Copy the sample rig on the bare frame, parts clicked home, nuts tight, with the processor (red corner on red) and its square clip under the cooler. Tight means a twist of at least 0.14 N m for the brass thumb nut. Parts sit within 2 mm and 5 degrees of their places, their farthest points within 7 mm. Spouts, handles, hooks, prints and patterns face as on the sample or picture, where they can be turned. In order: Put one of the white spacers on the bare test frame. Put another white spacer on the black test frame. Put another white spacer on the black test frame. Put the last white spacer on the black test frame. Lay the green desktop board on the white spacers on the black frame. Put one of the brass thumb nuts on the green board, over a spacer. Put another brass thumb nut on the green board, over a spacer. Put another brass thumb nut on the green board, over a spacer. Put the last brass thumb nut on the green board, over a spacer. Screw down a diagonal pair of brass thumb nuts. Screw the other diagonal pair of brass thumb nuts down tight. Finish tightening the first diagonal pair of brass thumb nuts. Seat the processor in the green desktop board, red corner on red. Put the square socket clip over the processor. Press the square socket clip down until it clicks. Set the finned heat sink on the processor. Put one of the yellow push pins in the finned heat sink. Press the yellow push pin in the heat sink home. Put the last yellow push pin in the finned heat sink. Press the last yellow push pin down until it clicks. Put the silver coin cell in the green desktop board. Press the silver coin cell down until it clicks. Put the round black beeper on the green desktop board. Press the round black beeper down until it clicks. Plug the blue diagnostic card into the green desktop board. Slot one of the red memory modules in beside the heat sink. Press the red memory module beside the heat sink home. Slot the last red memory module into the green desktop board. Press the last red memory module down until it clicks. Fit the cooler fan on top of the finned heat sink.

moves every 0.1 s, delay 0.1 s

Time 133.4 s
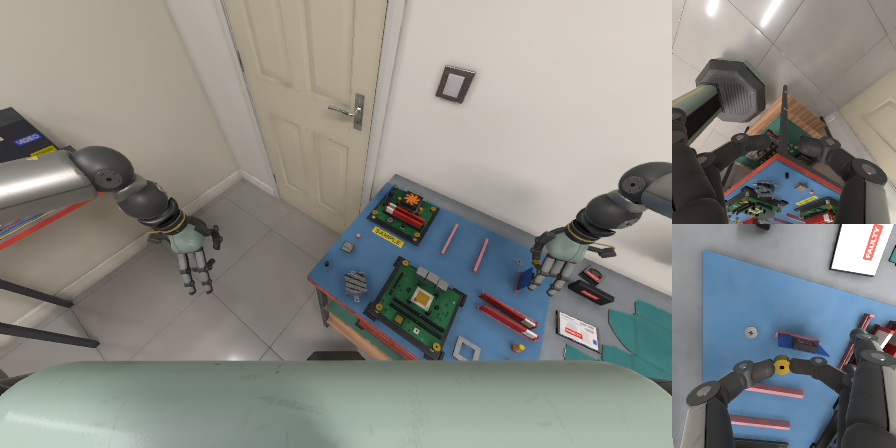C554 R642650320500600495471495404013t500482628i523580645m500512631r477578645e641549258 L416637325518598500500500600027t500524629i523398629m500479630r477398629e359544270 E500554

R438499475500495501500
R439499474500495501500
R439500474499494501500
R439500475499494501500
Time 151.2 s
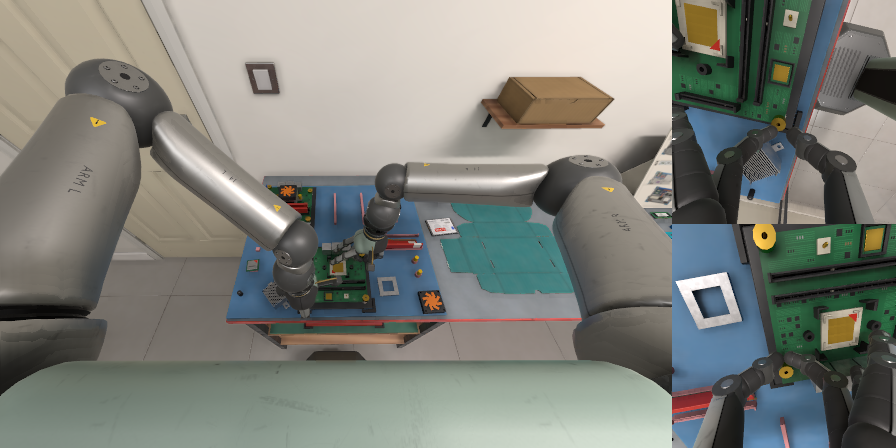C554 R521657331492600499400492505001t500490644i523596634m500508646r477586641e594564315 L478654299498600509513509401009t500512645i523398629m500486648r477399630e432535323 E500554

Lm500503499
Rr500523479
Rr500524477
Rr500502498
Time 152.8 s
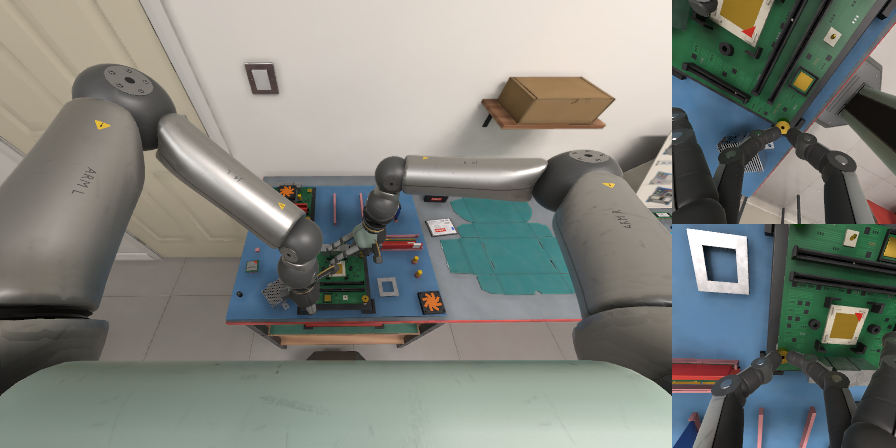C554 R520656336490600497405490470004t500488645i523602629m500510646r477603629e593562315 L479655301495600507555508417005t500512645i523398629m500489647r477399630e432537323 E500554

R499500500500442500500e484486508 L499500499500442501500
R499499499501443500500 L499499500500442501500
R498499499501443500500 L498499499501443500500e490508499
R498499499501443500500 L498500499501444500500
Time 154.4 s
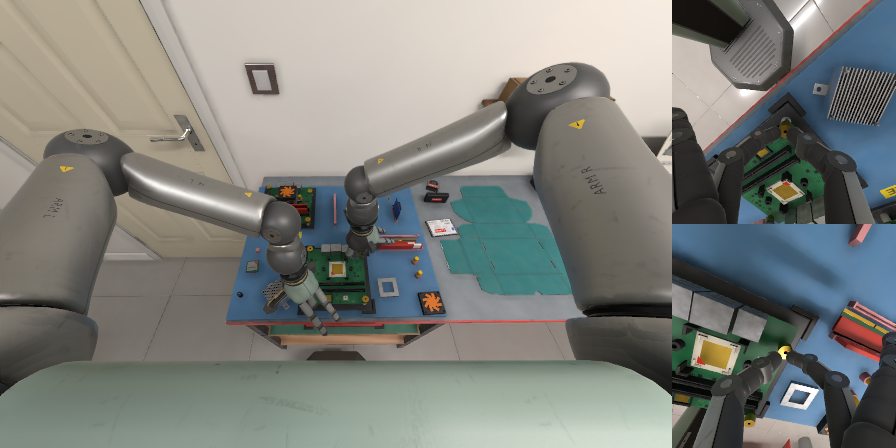C554 R520656336509600505581490557004t500488645i523602629m500510646r477603629e568536322 L478655300507600495423509564005t500512645i523398629m500489647r477399630e409554318 E500554

R501504499501465500500 L501503499501465500500
R501507499 L501506499
R500507499 L500507498
R499508498499504500500m500502502 L500505499499504500500
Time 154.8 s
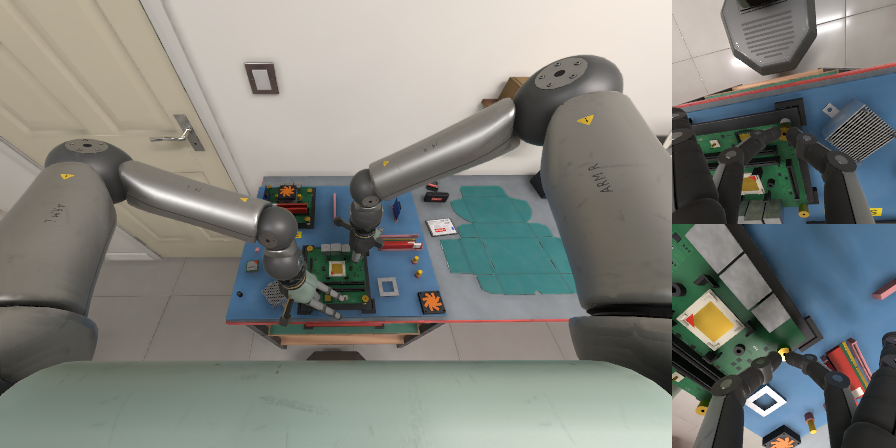C554 R520657337506599509551489585003t500488645i523602629m500509645r477603629e569534322 L478656300508600499404508527005t500511644i523398629m500489647r477399630e406558317 E500554

R499508499499524501500 L500505499499524500500e503496502
R499507499498546501500m500503503 L500505500499546500500t500502501
R500507499498556501500t500499501m500503504 L500504500499556500500
R500507499499559500500m500503504 L501504500499559500500t500502502m500501500
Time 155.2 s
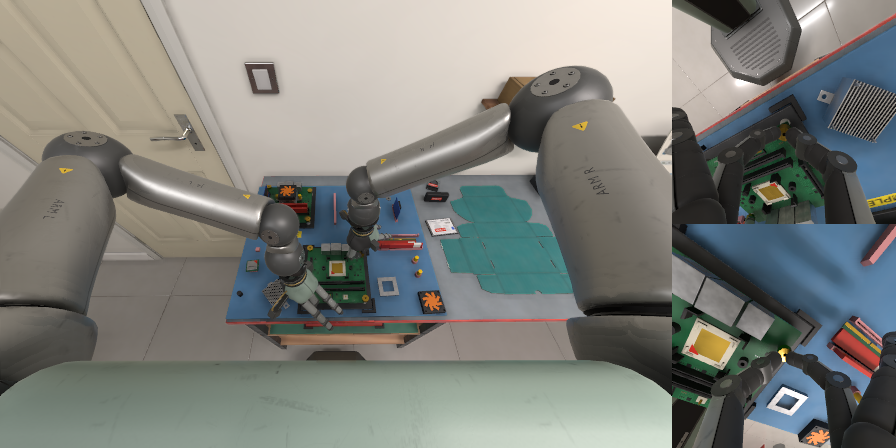C554 R520656337509599505583490555003t500488645i523602629m500509644r477603629e569537322 L478656301506600495425508566005t500511644i523398629m500489647r477399630e408555318 E500554

R500507498499559500500m500504505 L501504500499558500500t500502502e517493506
R500507498499559500500e502516501 L501504499499559500500e519490507
R501508498498560501500m500505504e508519500 L501504499499560500500e520491507
R501508498499559501500m500506504e512522499 L502504498498558500500t500503502m500501499e519492506
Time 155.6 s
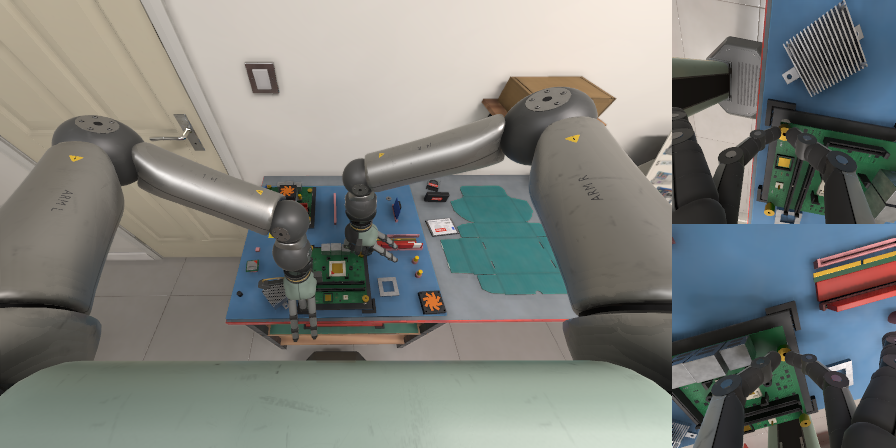C554 R520656337510599498596490474004t500487645i523602629m500509645r477603629e571543322 L478656301500600493501507600005t500511644i523398629m500489647r477399630e414551320 E500554

R501508497499560501500m500506504e514522499 L502505498498560500500e522491505
R501508497499559500500m500507505 L502505498499560500500e523492505
R501508497498559501500 L501504497499559500500m500501500e521492504
R500507497499559501500t500501499m500508505 L500504497498558500500e518491503
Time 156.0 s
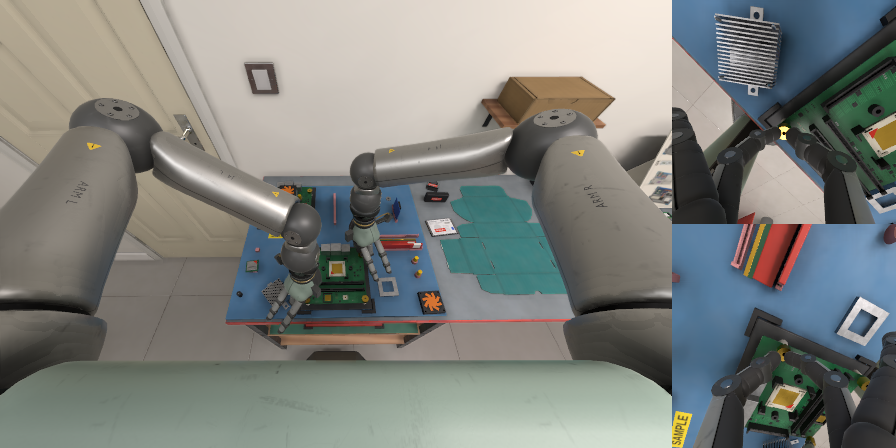C554 R520657337504600491542490410003t500487645i523602629m500508645r477603629e576550321 L478656302494600495577508564005t500511644i523398629m500489646r477399630e422546323 E500554

R500507496499559500500m500509505 L500504497498558501500
R500508497499559500500m500510505 L500504497499559501500t500504503
R500507497499558500500m500511505 L500504496499559500500
R500507497499558500500m500512506 L499504496499558500500
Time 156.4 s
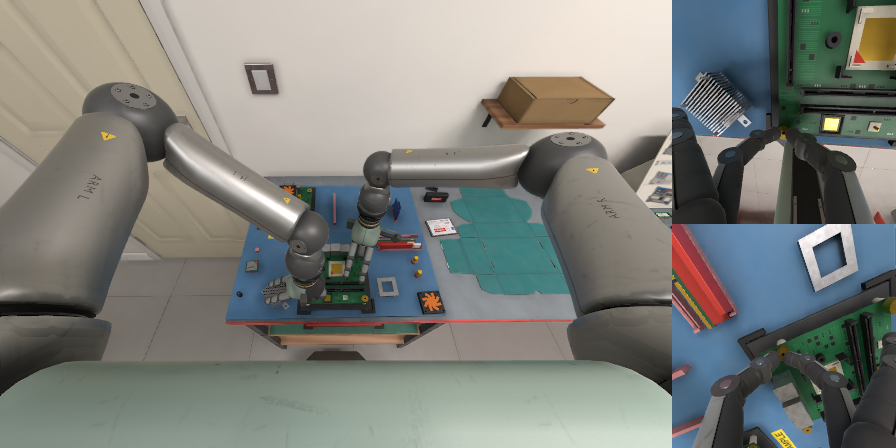C554 R520657337495600492459490409002t500487645i523602629m500507645r477603629e585557319 L479656302492600502598509484005t500511645i523398629m500489647r477399630e430542323 E500554

R500507497499559500500m500513506 L498504497499558500500e510492499
R499507497499560500500t500502500m500514506e511516493 L498505497499559501500t500505503
R499507497499560500500m500515506e508514494 L498504497499560501500t500506502
R499506497499555500500m500516506e505513495 L497504498499555500500m500503499
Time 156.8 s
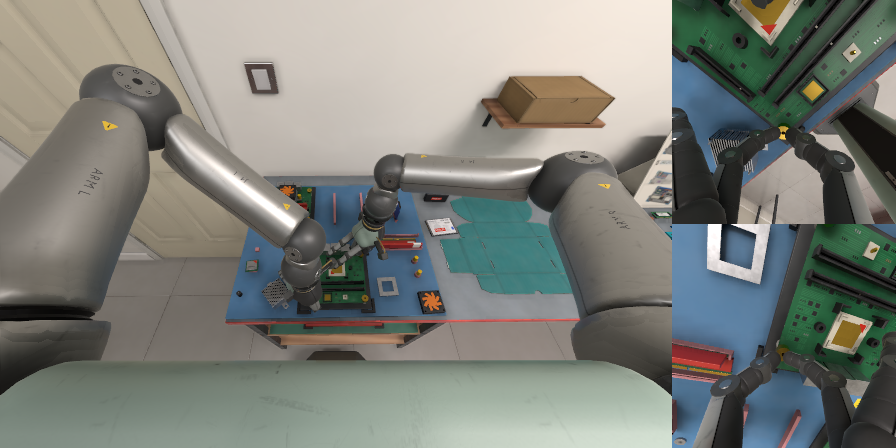C554 R520657337490599498405490471002t500487645i523602629m500507646r477603629e591563316 L479656301495600507552509415005t500511645i523398629m500488647r477399630e433537323 E500554

R499502497499536500500t500502499m500517506e502506498 L498499498499536500500
R499498498 L498495499500513500500t500506502m500503500
R498498498500503500500m500517505 L498495499
R499498498t500499500m500503500 Lt500500499m500501500
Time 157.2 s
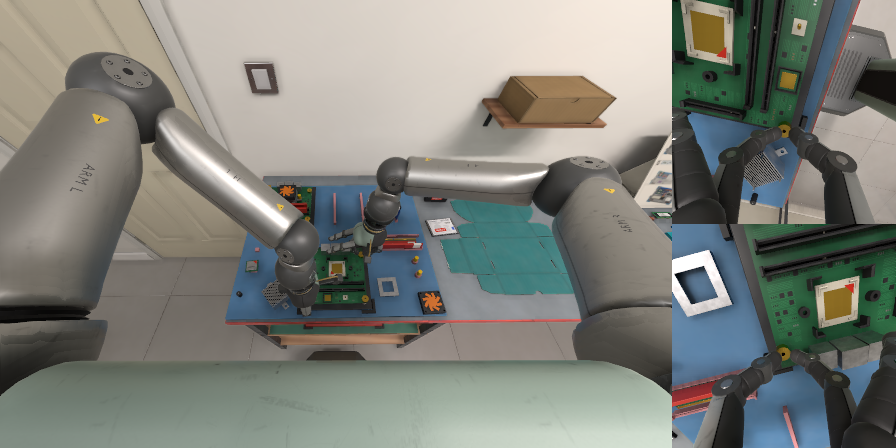C554 R520656336490599502401489512012t500489645i523602629m500519651r477603629e594564314 L479655300498600508513509401007t500515647i523398629m500491646r477399630e433533322 E500554

Rm500492496 Lt500497498m500499500
Rm500489496 Lt500496498m500498500
hold
L500500499
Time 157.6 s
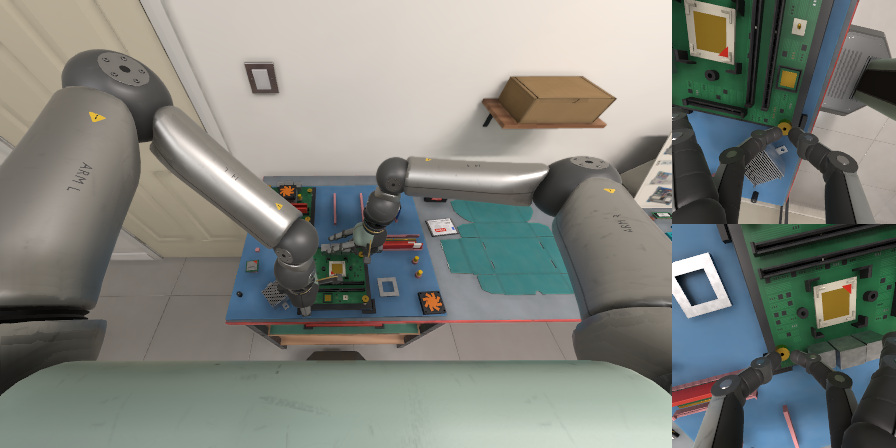C554 R520655336490599502401490513008t500488645i523602629m500514648r477603629e594564314 L479654300498600509513509401006t500514645i523398629m500490646r477399630e433533322 E500554

Rm500498499
hold
R500500500 L500500500
R499500501 L499500501
hold
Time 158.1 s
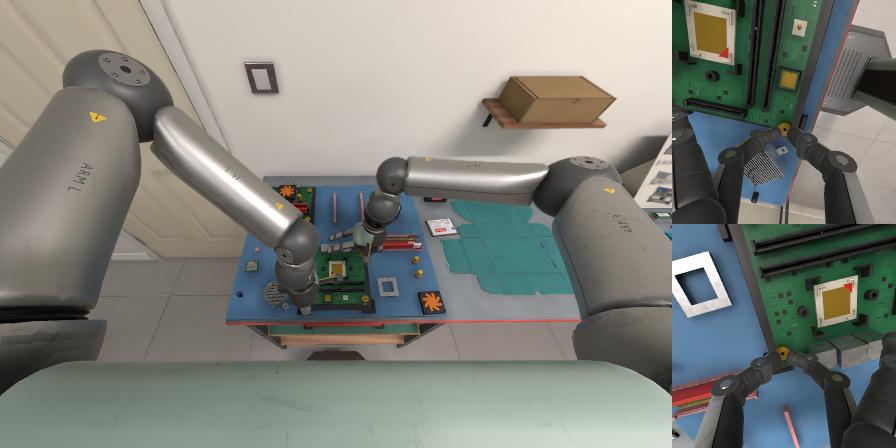C554 R520656336490599502401490513005t500488645i523602629m500511646r477603629e594564314 L479655301498600509513509401006t500513645i523398629m500490646r477399630e433533322 E500554

hold
R500500499 L500500499
hold
R500500499500493500500 L500500499500493500500
R500499498500472500500e496492503 L500500499500472500500
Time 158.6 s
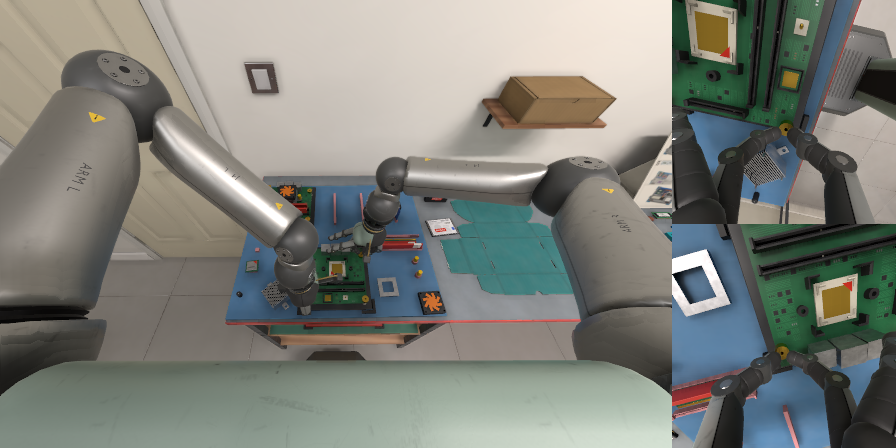C554 R520656337490599502401490513005t500488645i523602629m500511646r477603629e594564314 L479655301498600509513509401006t500513645i523398629m500490646r477399630e433533322 E500554

R501499498500452500500 L500500499500452500500
R500499499501444500500 L500500499500443500500
R499500500501442500500 L500500500501442500500
R499499500501442500500e484485508 L499499500501443501500
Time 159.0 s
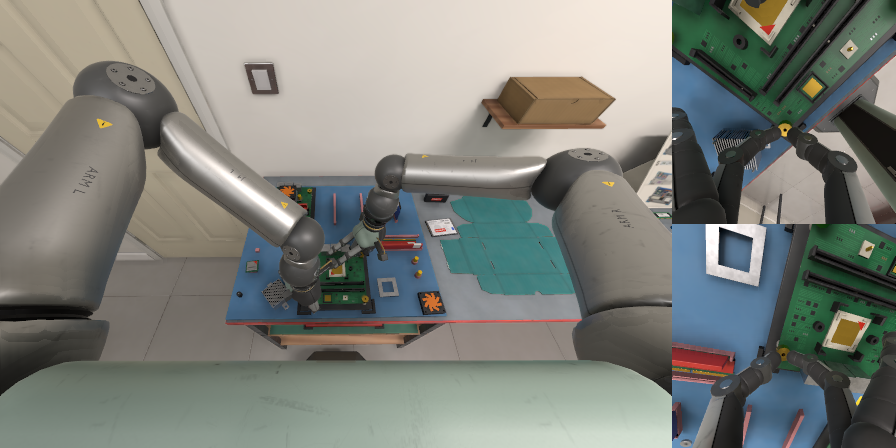C554 R521656336490599496411490455005t500488645i523602629m500511646r477603629e591561315 L479655301494600505566508426006t500513645i523398629m500489646r477399630e432536323 E500554

R499499499500443500500 L498499499500443501500
R498499499500442500500 L498499499501442500500e489509499
R498500499501441500500 L498500499501442500500
R499499499501443500500e479485507 L498500499500443500500
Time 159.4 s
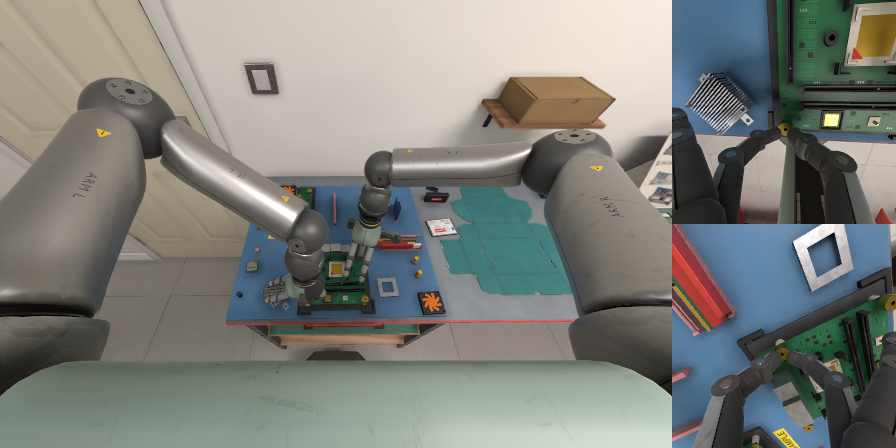C554 R520656336497599490477489403005t500488645i523602629m500511646r477603629e584554319 L478655301491600499600509502006t500513645i523398629m500489646r477399630e429540323 E500554

R499499499501443500500 L499500499500442500500
R498500498501442500500 L499500498501441500500
R499500498500443500500e481484504 L499500498501443501500
R499499498500443500500 L499499498500444501500
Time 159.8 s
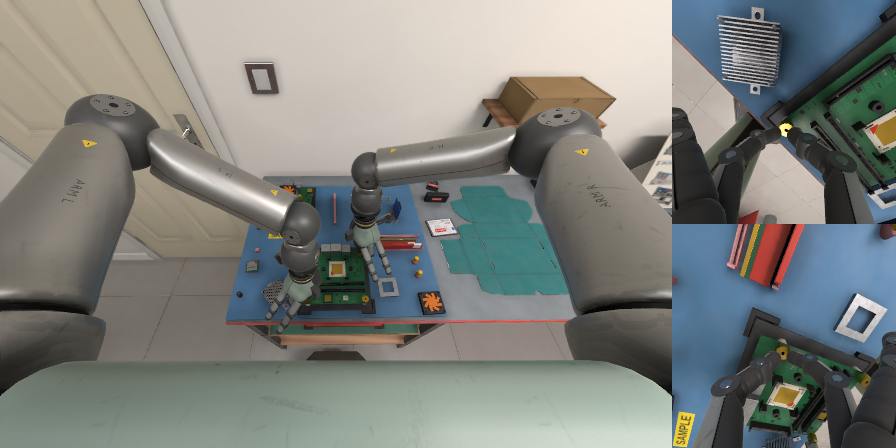C554 R520656336505600492558490419005t500488645i523602629m500511646r477603629e576548321 L478655301495600493563508577006t500513645i523398629m500489646r477399630e421545322 E500554

R500499498501442500500 L500499498500442500500e480509495
R500500498501442501500 L500500498501442500500
R500499498500441501500 L500500498501442500500
R501500497500441500500 L500500497500442500500e484510494
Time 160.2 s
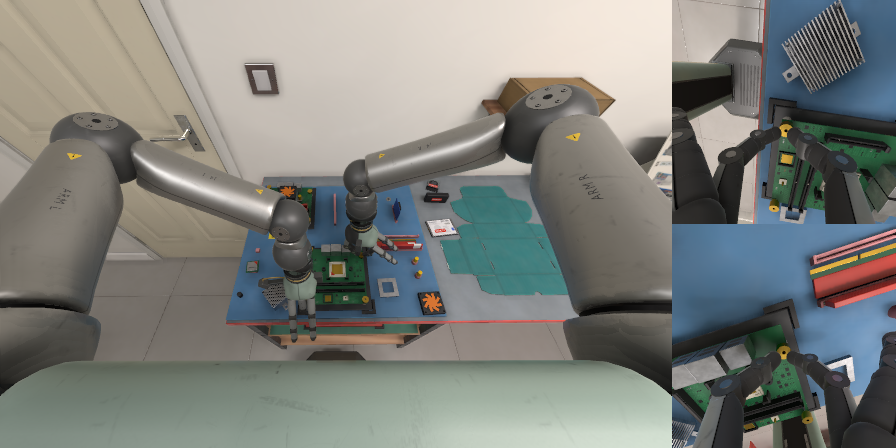C554 R520657336510600498599490490005t500488645i523602629m500511646r477603629e570541322 L478656300502600492484508598006t500513645i523398629m500489646r477399630e413550320 E500554

R500499498501443500500 L501499498500443500500
R501499498501443501500e505494498 L501499498500442501500
R501500499500450501500 L501501498500449501500
R502505498500472500500 L502505499501471500500
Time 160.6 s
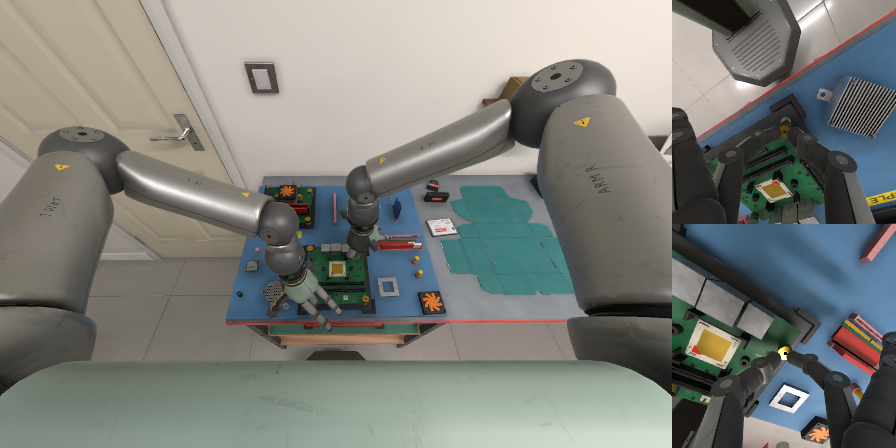C554 R520656336507600507571490570005t500488645i523602629m500511646r477603629e570535321 L478655300508600496414509551006t500513645i523398629m500489646r477399630e408554318 E500554

R500507499500490500500 L501507498
R499507498 L500505499500499500500
R499508498499508500500m500501502 L500504499499508500500
R499507499499529500500 L499504500499529500500e503497501
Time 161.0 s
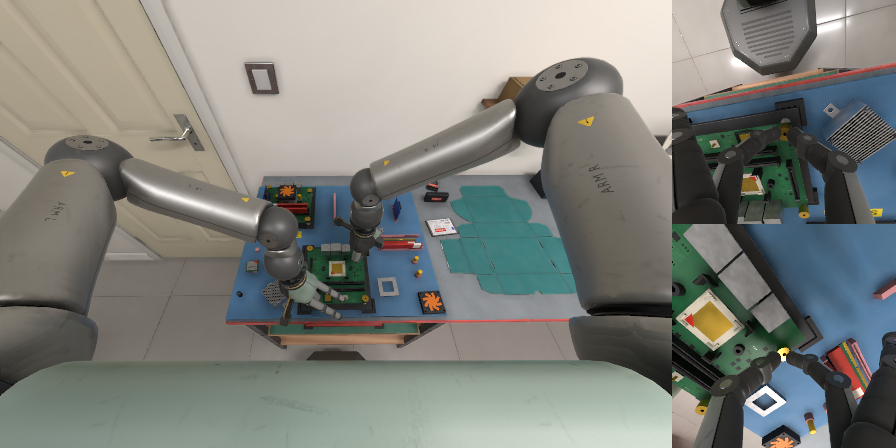C554 R520656337506599509551490585005t500488645i523602629m500510645r477603629e570535322 L478656300508600499404508527005t500512644i523398629m500489646r477399630e407557318 E500554

R499507499499549501500m500501503 L499504500500549500500t500501501e508493503
R499507499499557501500 L500503501500557500500t500498499m500506498r500499499e510491505
R500507499499560500500t500501501m500502504 L501503501499559500500t500496499i500503502m500508497r500502501
R500507499499559500500 L501503501499558500500i500504503m500508497r500503502
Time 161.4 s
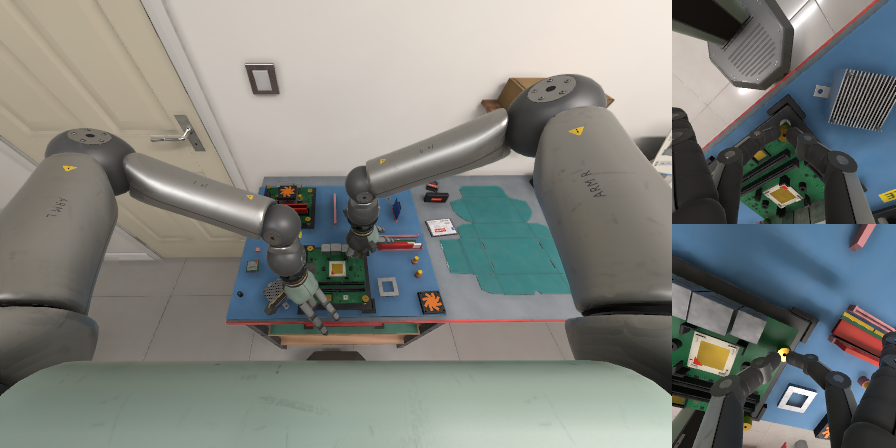C554 R520657337509599504590490542005t500488645i523602629m500510645r477603629e570540322 L478657301505600495436508577005t500511644i523398629m500489646r477399630e410554319 E500554

R500507499499560501500 L501503500499560499500i500504503r500503502e519490506
R501508498499559501500m500503504e507517499 L502503500499560500500t500496499i500506505m500509497r500501500
R501508498499559501500 L502503499499560500500t500495499i500506505m500510496r500499499
R501508498499558501500 L502503499499558500500t500494498i500506505m500511495r500499499
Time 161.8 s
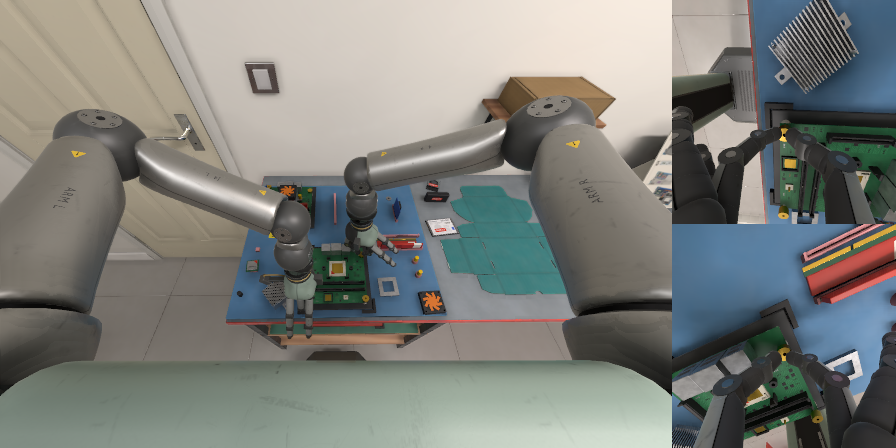C554 R520656337509600496590490458004t500488646i523602629m500509646r477603629e573545322 L478656301499600492517508598003t500511644i523402633m500490646r477406637e417548321 E500554

R501508498498559501500t500500499 L503503498499558500500i500506504m500512495r500499499e522490505
R501508497499559500500m500504503 L502503497498558500500t500493497m500514494r500499500
R501508497499560500500 L502503497498560500500t500492497i500504502m500515493r500499500
R501508497499559501500m500505503 L502503496499559500500i500505503m500516493r500500499
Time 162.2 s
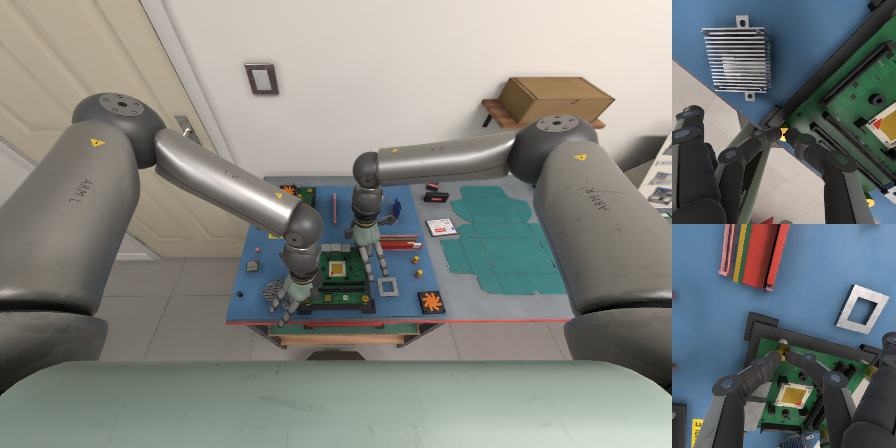C554 R520657337502600491528490405003t500488645i523602629m500509646r477603629e579552321 L478657302493600496585508552002t500510643i523410639m500490646r477409639e425544323 E500554

R501508497499559500500m500506504 L501503496499559500500i500507504r500502501e518491501
R500507497499560500500m500507504 L501503496499560500500i500507504e516491500
R500507497500560500500e516517492 L500503496499560500500i500506503m500515493r500499500e512491500
R500507498500560500500t500502499m500509504e514515492 L499503496498560500500
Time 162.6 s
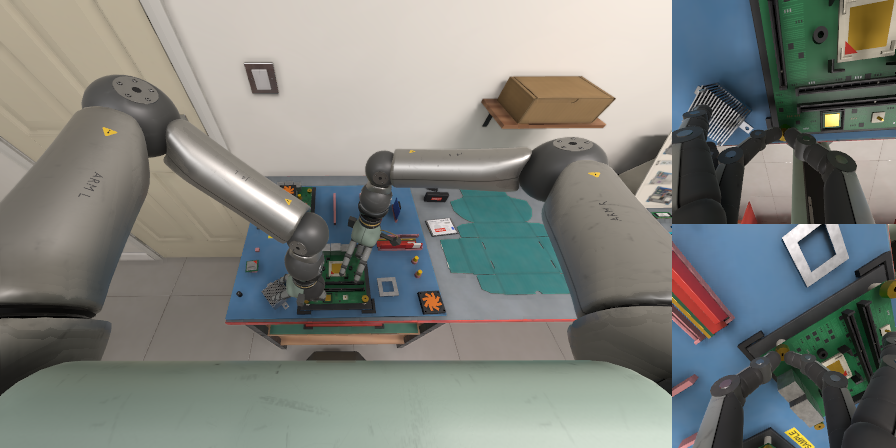C554 R520656337494599492447490416003t500487645i523602629m500508646r477603629e587559318 L479656302492600503595509470002t500510643i523416642m500490646r477414642e432539323 E500554

R500507498499559500500m500509505 L499503496498559500500t500493497i500504502
R500507497499559500500m500510505 L498503496499559500500r500499499
R500505497499553500500t500502500 L498501496499552500500i500503501m500514494r500502501
R500501498499530499500m500511505e499502500 L497497497499529501500r500503502
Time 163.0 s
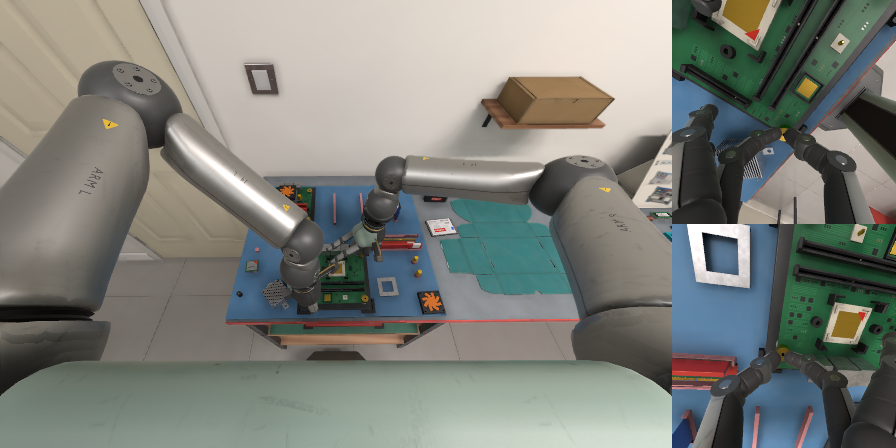C554 R520657337489599500401489487003t500487645i523602629m500508646r477603629e593565314 L479657301497600508538509408002t500510643i523421645m500490646r477411640e434535323 E500554

R499498498499511499500 L497493498500511501500t500494498r500504502
R499498498m500511504
Rt500499500m500502500 L498496498500501500500t500502501i500493497m500499500r500497498
Rm500495497 L500498498t500504502i500480488r500485490
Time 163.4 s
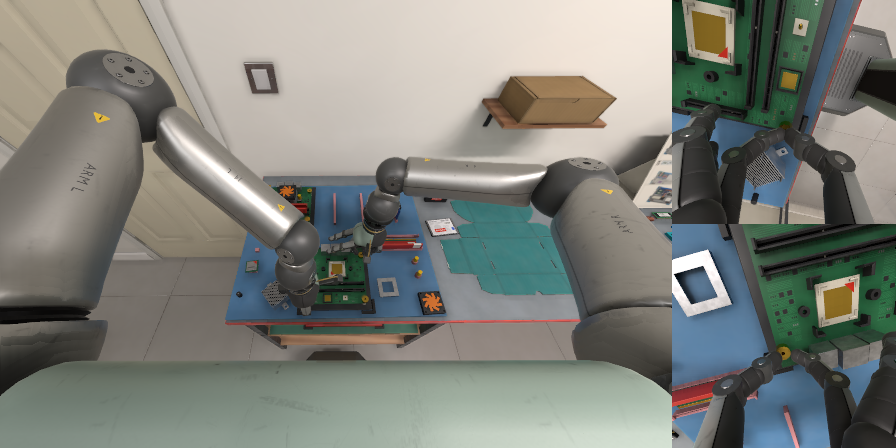C554 R520656336490599502401490513011t500489645i523602629m500517650r477603629e594565313 L479655300498600509513509401000t500509643i523423645m500495644r477416642e434533322 E500554

R500499499m500493496 Lm500495502
Lt500502501
Li500491493r500494495
R499499499500493500500 L500500499500493500500i500493495r500496496
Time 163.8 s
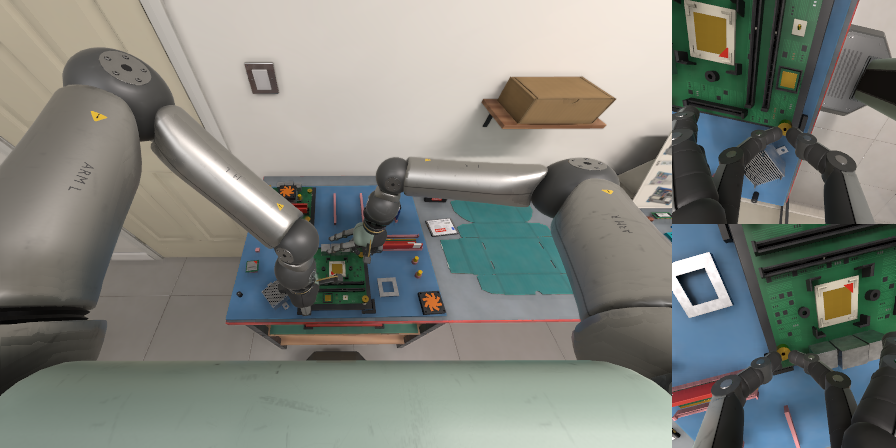C554 R521656336490600502401490513006t500488645i523602629m500512647r477603629e594565314 L479655300498600508513509401004t500512645i523405635m500490646r477402633e434532322 E500554

R499499499500471500500m500499500e497492503 L500500499500471500500r500496496
R500500499501452500500 L500500500500452500500i500497498e502506501
R500499501501443500500 L500500501501443500500r500497498
R499499500500442500500 L499499500501442501500
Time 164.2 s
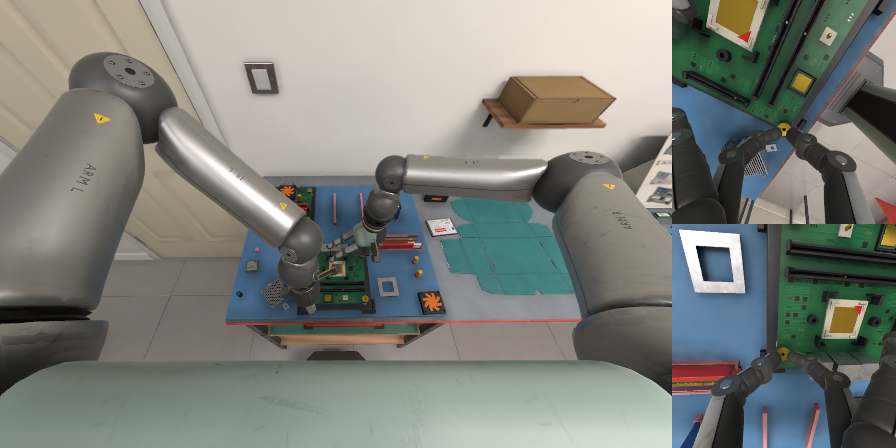C554 R521656336490600498404490475005t500488645i523602629m500511647r477603629e593562315 L479655301496600507549508413004t500512645i523397629m500490646r477401632e434534322 E500554

R498500499500442500500 L499500499500442500500r500496496
R498500499501443500500e482485508 L499500500501443500500r500498498e489509501
R499499500501442500500 L498500499501442500500
R499499499500442500500 L498499499501442500500
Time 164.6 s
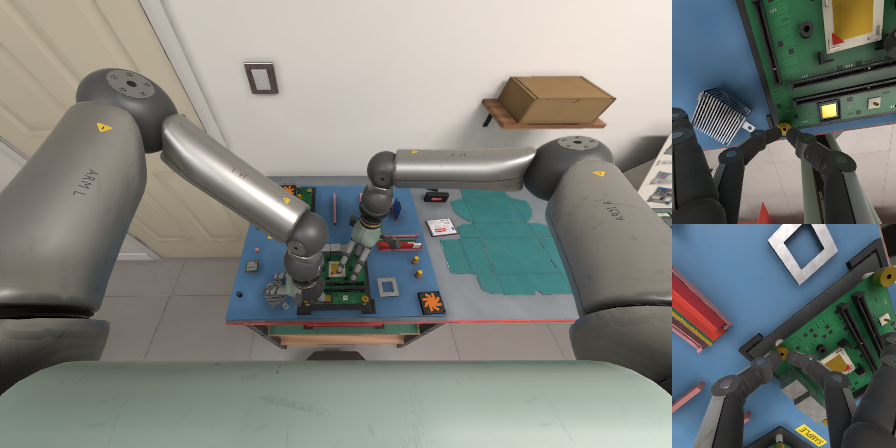C554 R520656336495599491456490411005t500488645i523602629m500511647r477603629e586556318 L479655301492600501598508480004t500512645i523398630m500490646r477398629e431538323 E500554

R499500499500442500500 L498500499500442500500e484510498
R498499499501442501500 L499500499500442500500
R498499498501442501500e482482505 L499499499500442501500
R499499498501443500500 L499499498500443501500
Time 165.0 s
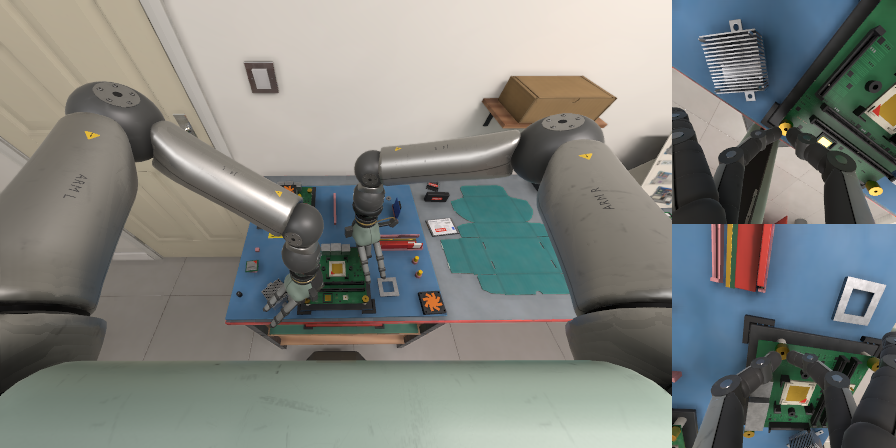C554 R520655336503599490540490409005t500488645i523602629m500511647r477603629e579550320 L478654300494600494578508562004t500512645i523398630m500490646r477397629e425542322 E500554

R499500498501443500500 L499500497501443500500
R500500498500443500500 L499500497501443500500
R500499498500442500500 L500500498500442500500e481511495
R500499498501442500500 L500500498500442500500
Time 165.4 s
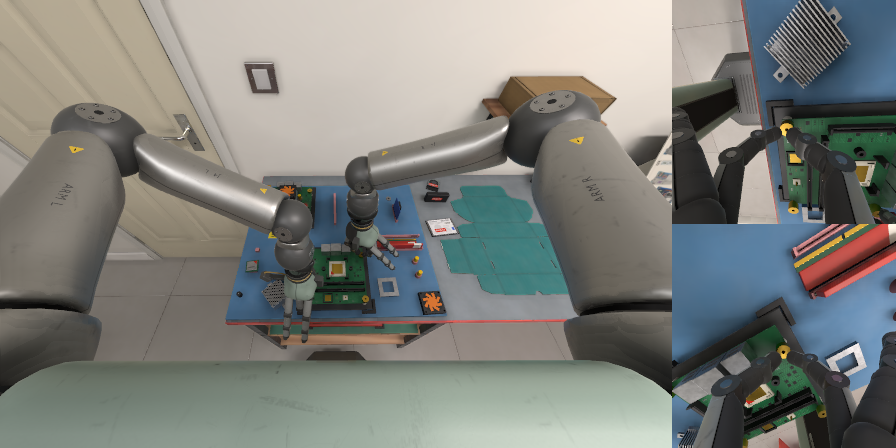C554 R520656336509600496595490470005t500488645i523602629m500511647r477603629e572543322 L478654300500600492504508600004t500512645i523398630m500490646r477397629e416548320 E500554

R500500498501443501500 L501500498501443501500
R501500498500443501500 L501500497500443501500e489510496
R501499498501443500500e506493498 L501499498500443500500
R501500498501451500500 L501500498501451500500
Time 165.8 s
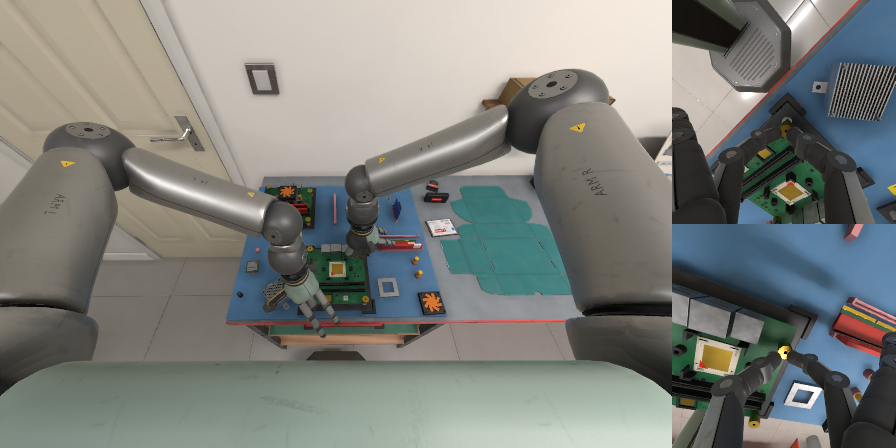C554 R520656336508600504584491553005t500488645i523602629m500511647r477603629e569537321 L478655300506600494427508567004t500512645i523398630m500490646r477397629e410552318 E500554

R501504499500471500500 L501504499501471500500
R501507499 L501507499
R500507498 L500506499
R499507498499508500500 L500505499499507500500
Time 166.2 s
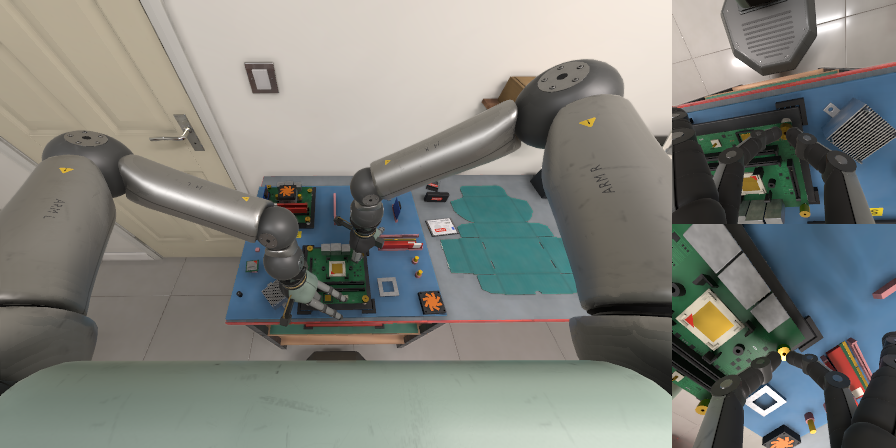C554 R520656337506599508551490585004t500488645i523602629m500510645r477603629e570535321 L478656300508600499404508527004t500511644i523398630m500490646r477397629e408555318 E500554

R499507498499529500500m500501502 L500505499499529500500t500502501e503496502
R499507499499548501500 L500504500499549500500
R499507499499557501500 L501504501499556500500t500503502
R500507499499560501500m500501503 L502504501499559499500
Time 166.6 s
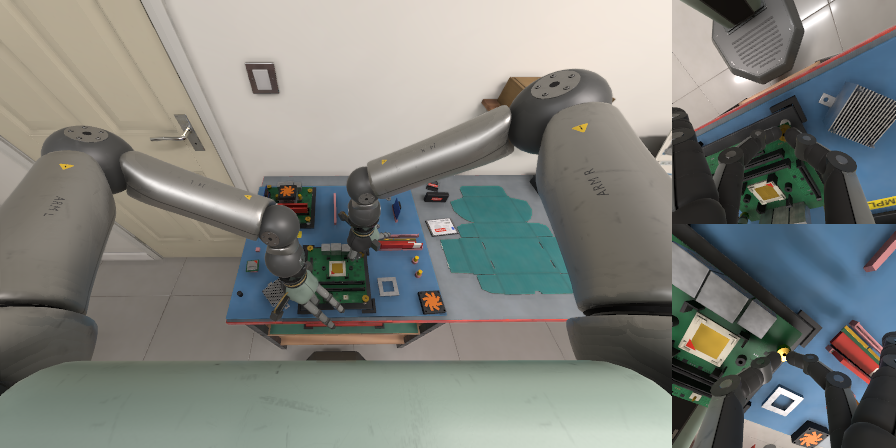C554 R521657337509599506579489561004t500488645i523602629m500510645r477603629e570539322 L478656300507600496421508561003t500510643i523398630m500490647r477397629e409553319 E500554

R500507499498558500500 L502504500499558499500t500504503e516491506
R500507499498559500500m500502504e505518501 L502504500499559499500e521489507
R501507498499560501500t500500501e508515500 L503504499499560500500t500505503
R501507498499558501500 L502504499499558500500t500505503
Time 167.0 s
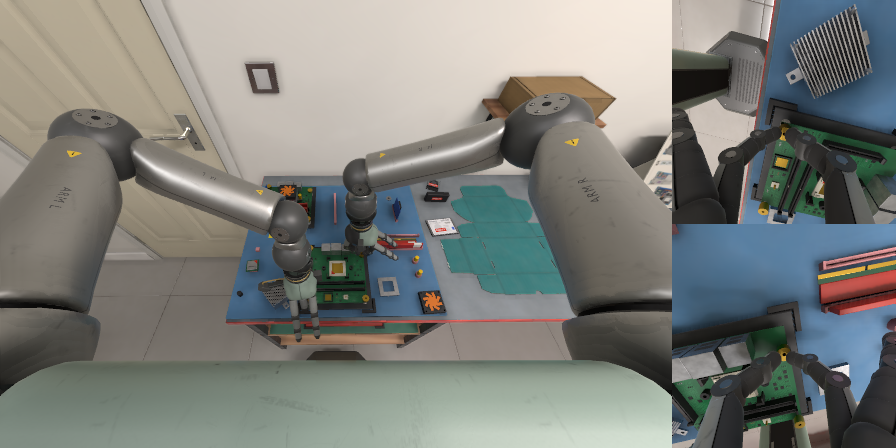C554 R520656337510599497597490479004t500488645i523602629m500510645r477603629e572545322 L478656301501600492495508600003t500510644i523398630m500490647r477397629e416548321 E500554

R501507498499559500500 L502504498499559500500
R501507498499560500500m500504503 L502504498498560500500
R501507498499559500500 L502504498498559500500t500506503
R501507498499559501500m500505504 L501504498499559500500e521492502
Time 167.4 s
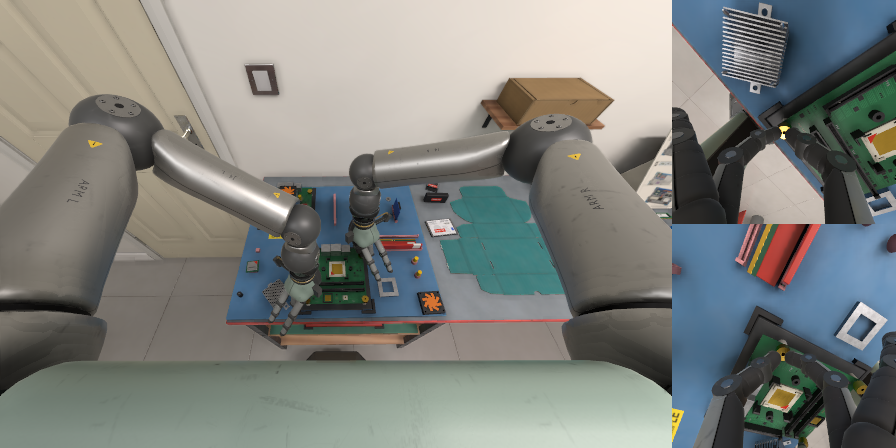C554 R520657337505600491548490413003t500487646i523602629m500508646r477603629e577552321 L478657302494600495572508569003t500510644i523398630m500490647r477397629e424544323 E500554

R501507498500559500500t500501499e519518493 L501504497499559500500t500507504e522491501
R501507497499559500500m500506504e516516494 L501504497499558500500e517490501
R501507498499559500500 L500504497499558500500t500508504
R501507497499559500500m500507504 L500504497499559501500
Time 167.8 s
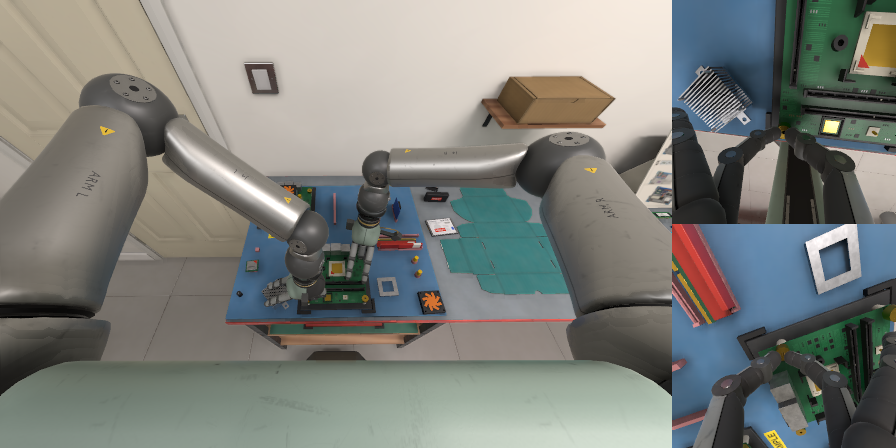C554 R520656337496600491465490407003t500487645i523602629m500508646r477603629e585557319 L479656302492600501599508490003t500510644i523398630m500489647r477397629e432539323 E500554

R500507497499559500500m500508504 L500504497499559501500t500509503
R500507497499559500500m500509504 L499504497499559500500e506493499
R501507497499559499500m500510504 L499504498499559500500t500510504e503492499
R500505497499552499500 L499502498499551500500t500510503e502493498
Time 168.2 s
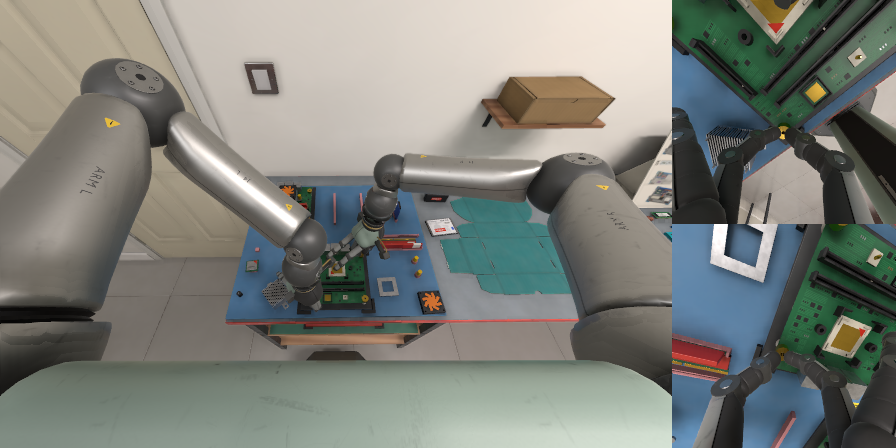C554 R520657337490599497407489466003t500487645i523602629m500507646r477603629e592564315 L479656301495600507557509418004t500510645i523398630m500489647r477397629e436534323 E500554

R500500497499531500500t500502499m500511504e502501499 L499498498500531500500
R500497498500510500500 L499494498t500508502
R499497498t500501500 L499494499500502500500t500501500
Rm500499499 Lt500495498
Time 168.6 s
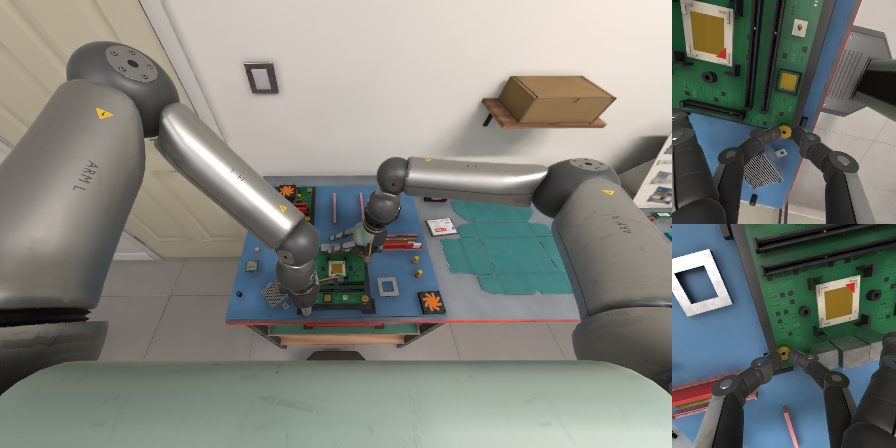C554 R520656336490599502401489512009t500488644i523602629m500515649r477603629e594565313 L479655300498600509513509401012t500519647i523398630m500489647r477397629e436531322 E500554

Rt500499500m500494497 Lt500493498
Rt500499500m500493497 Lt500494498
hold
hold
